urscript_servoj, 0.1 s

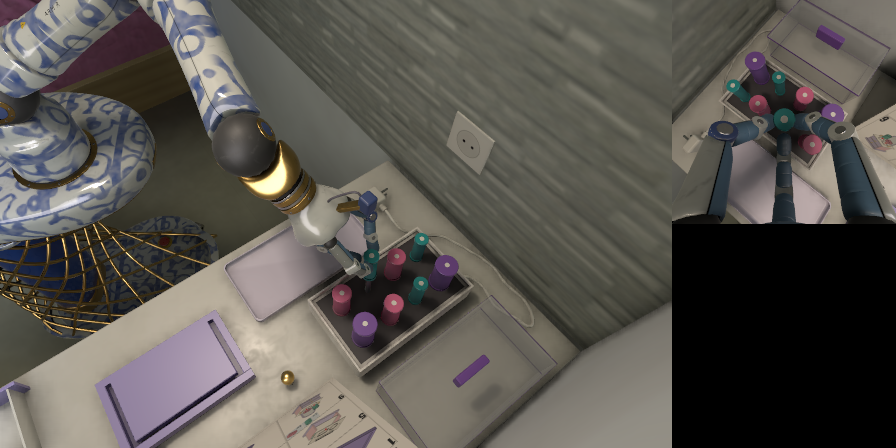R joints -10 57 -73 92 91 52 57, 620 -339 161, 56 -26 -79, -72 -62 -31, 20, tips 0 -19 146, 17 10 146, -13 8 145. Torso joints 448. Base. Camera 543 -632 749, 6 52 -85, 99 -13 0
servoj([-0.1788, 0.9921, -1.2717, 1.5985, 1.5834, 0.9112, 1.0033])
rq_move(220)
set_thumb([0.000, -0.019, 0.146])
set_index([0.017, 0.010, 0.146])
set_middle([-0.013, 0.008, 0.145])
set_torso([0.448])
set_base([0.000, 0.000, 0.0000])

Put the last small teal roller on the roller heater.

servoj([-0.1731, 0.9986, -1.2590, 1.6002, 1.6031, 0.8999, 0.9869])
rq_move(250)
set_thumb([0.000, -0.015, 0.145])
set_index([0.012, 0.005, 0.144])
set_middle([-0.010, 0.006, 0.144])
